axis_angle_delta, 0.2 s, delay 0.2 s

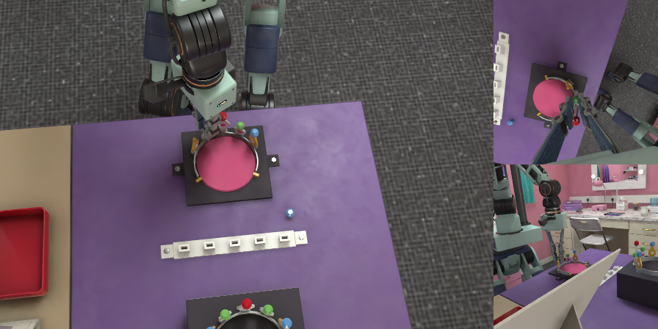R 438 46 69, 0 0 -100, -73 -68 0, 14. Camera 866 126 947, -38 0 -93, -11 99 4

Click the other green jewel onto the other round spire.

position: -0.1 0.0 -0.8; rotation: 0.17 0.94 -0.30 0.1; gripper: 0.0
